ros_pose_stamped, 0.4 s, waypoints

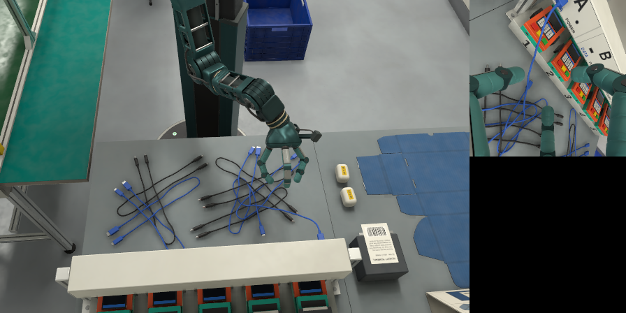R 381 422 192, 71 35 -61, 63 -71 32, 64, tips 0 -40 147, 35 20 147, -35 20 147. Base. Camera 887 429 1086, -50 -15 -85, -35 94 4
pose: {position: {x: 0.3810, y: 0.4224, z: 0.1918}, orientation: {x: -0.813, y: -0.382, z: -0.439, w: 0.010}}
gripper: {position: 0.0642}
thumb: {thumb_x: 0.0000, thumb_y: -0.0404, thumb_z: 0.1473}
index: {index_x: 0.0350, index_y: 0.0202, index_z: 0.1471}
middle: {middle_x: -0.0350, middle_y: 0.0202, middle_z: 0.1466}
base: {forward: 0.0000, left: 0.0000, turn_left: 0.000}

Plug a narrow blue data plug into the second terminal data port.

pose: {position: {x: 0.3648, y: 0.3576, z: 0.1226}, orientation: {x: -0.817, y: -0.465, z: -0.342, w: 0.007}}
gripper: {position: 0.0647}
thumb: {thumb_x: 0.0000, thumb_y: -0.0406, thumb_z: 0.1471}
index: {index_x: 0.0346, index_y: 0.0201, index_z: 0.1466}
middle: {middle_x: -0.0353, middle_y: 0.0199, middle_z: 0.1467}
